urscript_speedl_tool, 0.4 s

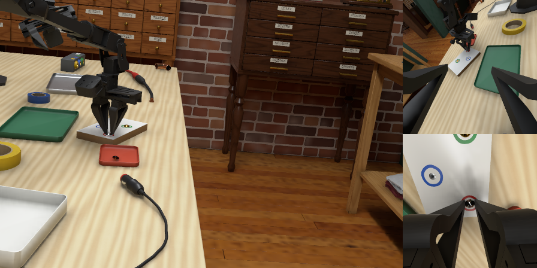R -179 391 1241, 2 100 0, 93 -2 -37, 14. L -350 232 1446, 51 49 -71, -85 39 -34, 66. Camera 422, 3 29 96, 99 -10 0

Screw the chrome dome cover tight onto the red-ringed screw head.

speedl(in_tool([0.000, 0.000, 0.000, 0.00, 0.00, 0.09]), a=5) # right
rq_move(142) # right
speedl(in_tool([0.000, 0.000, 0.000, 0.00, 0.00, 0.00]), a=5) # left
rq_move(0) # left
